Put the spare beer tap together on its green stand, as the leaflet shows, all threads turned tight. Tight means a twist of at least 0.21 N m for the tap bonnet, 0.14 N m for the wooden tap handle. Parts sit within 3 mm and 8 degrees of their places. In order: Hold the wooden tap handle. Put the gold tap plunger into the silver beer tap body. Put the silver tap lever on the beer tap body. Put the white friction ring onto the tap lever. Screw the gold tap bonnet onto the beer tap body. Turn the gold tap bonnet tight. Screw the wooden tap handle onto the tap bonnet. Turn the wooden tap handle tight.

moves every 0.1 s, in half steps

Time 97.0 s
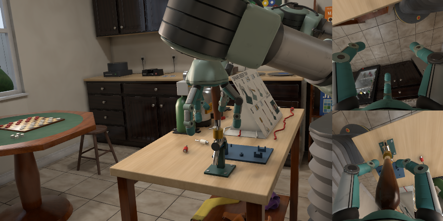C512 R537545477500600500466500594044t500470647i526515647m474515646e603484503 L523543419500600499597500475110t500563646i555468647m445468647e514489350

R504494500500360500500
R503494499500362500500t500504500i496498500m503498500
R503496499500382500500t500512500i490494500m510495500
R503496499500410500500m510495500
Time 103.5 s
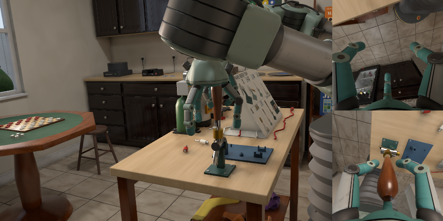C512 R537542477500600500566499575044t500470647i526515647m474515647e603483502 L523543419500600499597500475110t500563646i555468647m445468647e514489350

R504494500500358500500
R502494501500360500500
R502494501500360500500
R502494501500360500500
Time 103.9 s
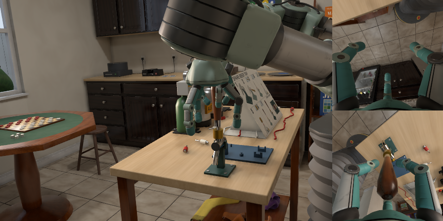C512 R537542477500600501494499600044t500470647i526515647m474515647e603482501 L523543419500600499597500475110t500563646i555468647m445468647e514489350

R504494500500360500500
R504494500500360500500
R504494500500360500500
R504494500500372500500t500509500i493496500m508496500
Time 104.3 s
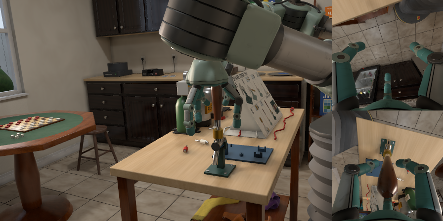C512 R537541477500600501425500567044t500470647i526515647m474515647e604481501 L523543419500600499597500475110t500563646i555468647m445468647e514489350

R504496500498394499500t500504499i498499499m502499499
R504496500498428499500t500506498i492496497m508495497
R504498500500460500500t500505500i496497500m505497500
Rt500503501i498499501m503498501
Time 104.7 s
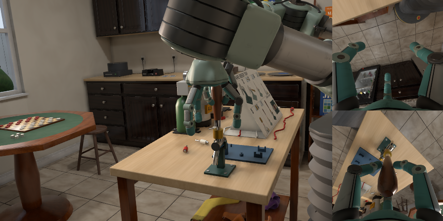C512 R537541477500600500405500532029t500478646i520511646m481511646e604481501 L523543419500600499597500475110t500563646i555468647m445468647e514489350

Rt500502501i499499501m502499501
Rt500498500i497498500m498501500
Ri496498500
R504498500500504500500t500501500i499500500m501499500
R504498500500524500500t500507498i494497497m508495497
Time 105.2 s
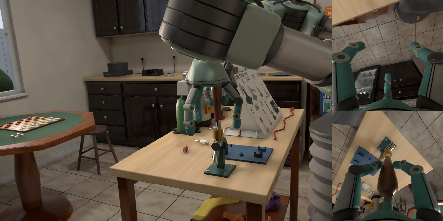C512 R537541477500600500405500532029t500477647i519511647m480511647e604480501 L523543419500600499597500475110t500563646i555468647m445468647e514489350

R504498500500550500500t500512496i489493494m514492494e495512502
R504498502500584500500t500512495i487492493m515491493
R504496500499612502500t500509497i489495495m511493495
R504496500499630502500t500508497
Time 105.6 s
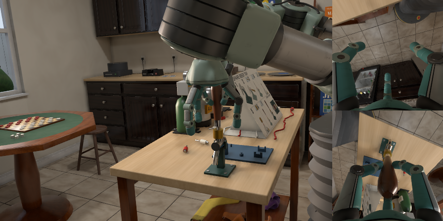C512 R537541477500600500423500564025t500480646i518509646m483511646e603482501 L523543419500600499597500475110t500563646i555468647m445468647e514489350

R504496500499638502500m509493495
R504496500500640500500
R504496500500642500500
R503496499500642500500
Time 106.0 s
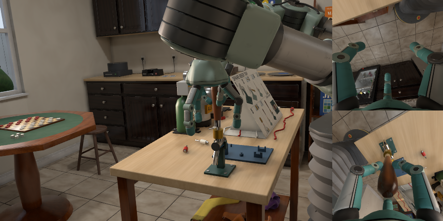C512 R537541477500600500489500599025t500480646i518510646m483511646e603482502 L523543419500600499597500475110t500563646i555468647m445468647e514489350

R504496502500642500500
R504496502500642500500
R504496500500640500500
R504496500502640501500
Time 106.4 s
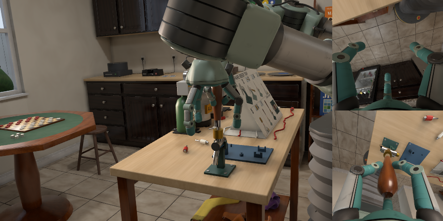C512 R537541477500600500569500572025t500479646i518510646m483511646e603482502 L523543419500600499597500475110t500563646i555468647m445468647e514489350

R504496500502640501500i489497495m510492495
R504496500500642500500
R504498500500642500500e493514501
R504496500500642500500
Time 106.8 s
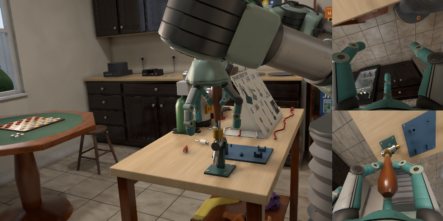C512 R537541477500600500600500502025t500480646i518510646m482510646e603483502 L523543419500600499597500475110t500563646i555468647m445468647e514489350

R504496500500642500500
R504496500500642500500
R504496500500642500500
R504498500500640500500
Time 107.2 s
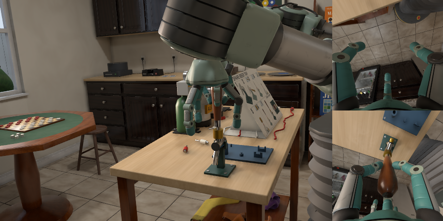C512 R537541477500600500572500431025t500479646i518510646m482510646e603484503 L523543419500600499597500475110t500563646i555468647m445468647e514489350

R504498500500640500500
R504496500500640500500
R504496500500642500500
R504496500500642500500e492516499
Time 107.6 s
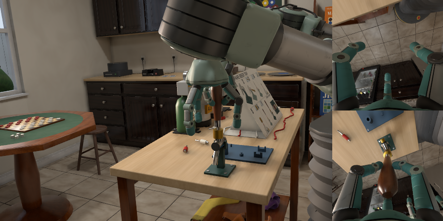C512 R537541477500600500503500400025t500480646i518510646m482510646e603486504 L523543419500600499597500475110t500563646i555468647m445468647e514489350

R504496500500642500500
R504498500500642500500
R504496500500642500500
R504498500500642500500
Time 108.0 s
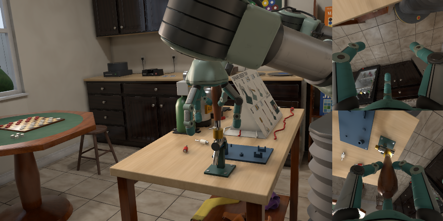C512 R537541477500600500432500427025t500480646i518510646m482510646e602488504 L523543419500600499597500475110t500563646i555468647m445468647e514489350

R504496500500636500500t500506497i492497497m508494496
R504496500500616500500t500502499i497499499m503498499
R504496502500586500500t500499500i501500500m499500500
R504496500500532500500t500498500i502501500m498501500
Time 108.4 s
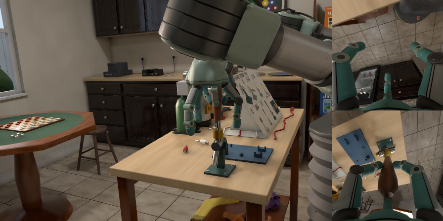C512 R537541477500600500402500480028t500478646i520511646m482511647e602489505 L523543419500600499597500475110t500563646i555468647m445468647e514489350

R504498500500480500500t500497500i502502500m497501500
R503498499500426500500t500496500i503503500m496502500
R503498499500390500500t500493500i506504500m493503500
R503496499500368500500t500494500m494503500
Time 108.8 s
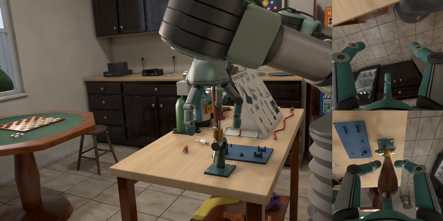C512 R537541477500600500416500445038t500473646i524514646m477514647e602488504 L523543419500600499597500475110t500563646i555468647m445468647e514489350

R504496500500360500500
R504494500500358500500t500498500
R504494500500358500500
R504494500500358500500
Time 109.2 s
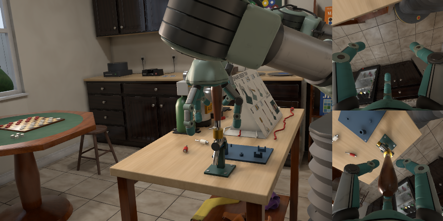C512 R537541477500600500479500402044t500470646i526515646m474515647e602486503 L523543419500600499597500475110t500563646i555468647m445468647e514489350

R504494500500360500500
R504494500500360500500
R503494499500358500500
R503492499500358500500
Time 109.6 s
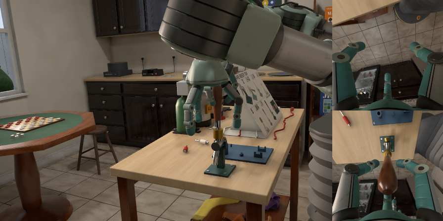C512 R537540477500600500554500416045t500470646i526515646m474515647e603484502 L523543419500600499597500475110t500563646i555468647m445468647e514489350

R504494500500358500500
R504492500500358500500e497500497
R504494502500358500500
R504494502500358500500
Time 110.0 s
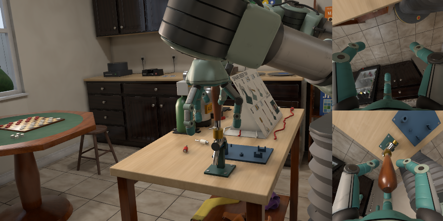C512 R537540477500600500598500479045t500470646i526515646m474515647e603483502 L523543419500600499597500475110t500563646i555468647m445468647e514489350

R504494502500358500500
R504494500500358500500
R504494500500358500500
R504494500500358500500
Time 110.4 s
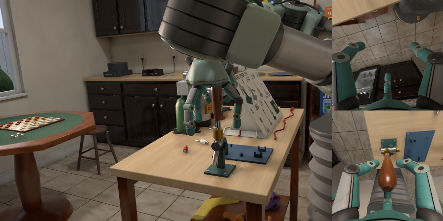C512 R537539477500600501584499555045t500470646i526515646m474515647e603482501 L523543419500600499597500475110t500563646i555468647m445468647e514489350

R504494500500358500500
R504492500500358500500
R504494500498358499500
R503494499500358500500
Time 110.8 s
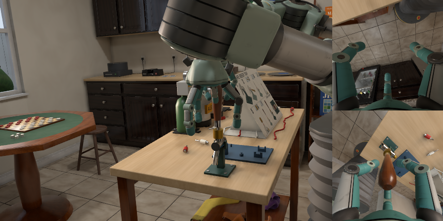C512 R537538477500600500521500598045t500470646i526515646m474515647e604480501 L523543419500600499597500475110t500563646i555468647m445468647e514489350

R503494499500362500500t500504500i497498500m504498500
R503494499499384502500t500512500i490494500m510494500
R504496500500410500500i490494500m510494500
R504498500500446500500t500502499i497498499m503498499
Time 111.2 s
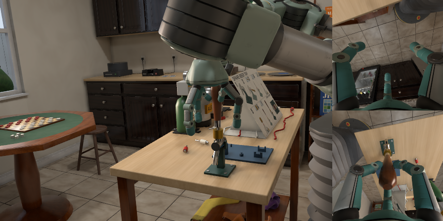C512 R537538477500600500459500591029t500478647i519511647m480511647e604480501 L523543419500600499597500475110t500563646i555468647m445468647e514489350

R504498502500472500500t500504497i494496496m508496496
Rt500509495i489493494m513494493
Rt500511496i488492494m513493494
R504496500i489493495
Rt500508497i492495496m509496496
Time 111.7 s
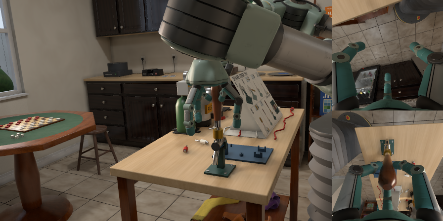C512 R537538477500600500452500588027t500478646i518511645m481510646e604480500 L523543419500600499597500475110t500563646i555468647m445468647e514489350

R504496500500512500500t500512495i487491493m515493493
R504496500500534500500t500514493i483489491m518490490
R504496500500568500500t500515493
R504496500500602500500
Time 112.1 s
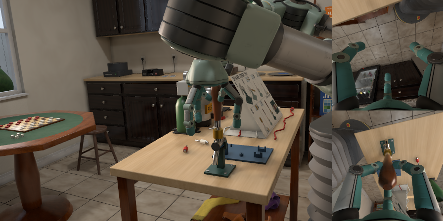C512 R537538477500600500472500596026t500479646i519510645m482511646e604480501 L523543419500600499597500475110t500563646i555468647m445468647e514489350

R504496500500628500500
R504496500500640500500e494512499
R504496500500646500500
R504496500500648500500
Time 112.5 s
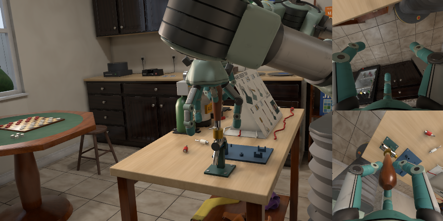C512 R537538477500600500537500593026t500479645i519510645m482511646e604481501 L523543419500600499597500475110t500563646i555468647m445468647e514489350

R504496500502648501500t500516493i481489489m518488489
R504496500502648501500t500514493i482489490m517489490
R504496500502646501500t500516492i481489489m518488489
R504496502500646500500t500515493i483489490m517489490
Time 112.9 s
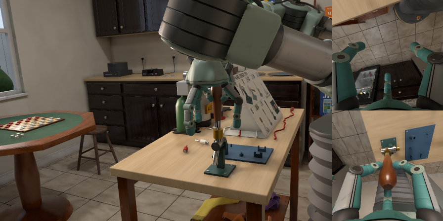C512 R537538477500600500596500527026t500479645i518510645m482510645e603481501 L523543419500600499597500475110t500563646i555468647m445468647e514489350

R504496502500646500500i481488489m518488489
R504496502500648500500i483489490m517489490
R504496502500648500500i482488490m519488489
R504496502500648500500t500518491i479487487m521486487e493514501
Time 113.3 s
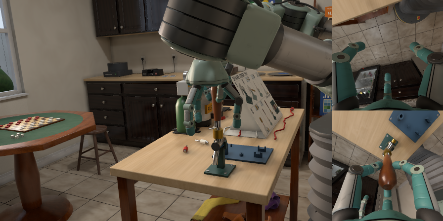C512 R537538477501600500586500449026t500479645i518510645m482510646e603482501 L523543419500600499597500475110t500563646i555468647m445468647e514489350

R504496502500638500500t500520490i476485485m524485485
R504496502500620500500t500521489i475485484m525484483
R504496500500596500500t500518491i478486487m522486486
R504494500502572501500t500519490i477485485m523484485
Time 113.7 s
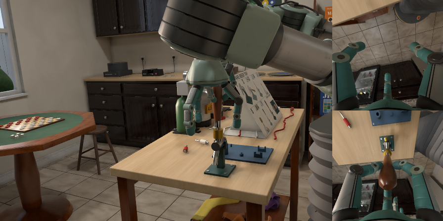C512 R537539477501600500537499407026t500479645i518511645m482511645e603484502 L523543419500600499597500475110t500563646i555468647m445468647e514489350

R504494500502556501500t500520490i475484484m525484484
R504494500500548500500t500518491i478486486m522485486
R504494500500544500500t500519490i477485485m523484485
R504494500500544500500t500518491i478486486m522485486
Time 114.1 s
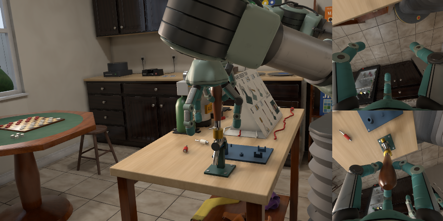C512 R537539477501600500511500401026t500479645i518510645m482510645e603484502 L523543419500600499597500475110t500563646i555468647m445468647e514489350

R504494500500544500500t500514494i483489491m516488491
R504494500500544500500t500515493i482488490m518487489
R504496500500544500500t500514493i483489490m516488490
R504496500500544500500
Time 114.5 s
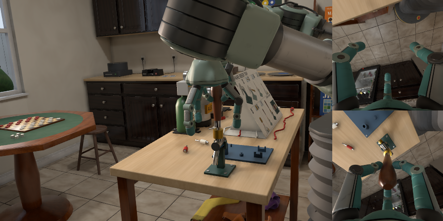C512 R537539477501600500486500401026t500479646i519510645m482510646e603484502 L523543419500600499597500475110t500563646i555468647m445468647e514489350

R504496500500544500500t500516492i481488489m518487489
R506496501500544500500t500518491i478487487m520485487
R506496501500544500500t500520490i475487485m522483485
R506494501500544500500t500521489i473486484m523482484
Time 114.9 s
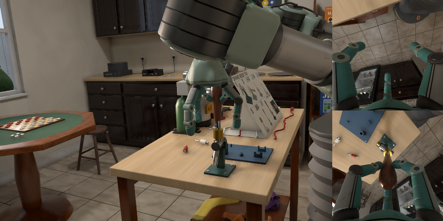C512 R537539477501600500463500407026t500479645i520509645m483511645e603484502 L522543419500600499597500475110t500563646i555468647m445468647e514489350

R506494501500538500500i473487483m522482484
R506494501499530502500
R506494501499522502500
R506494501500518500500
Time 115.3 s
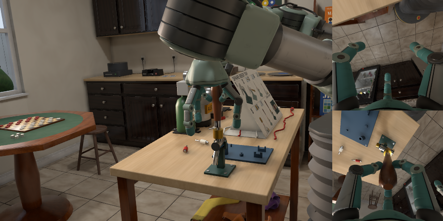C512 R536539477500600500448500415025t500479645i520508645m484511645e603485503 L522543419500600499597500475110t500563646i555468647m445468647e514489350

R507494499500516500500
R504498500500498500500i472489483m520480484
hold
hold
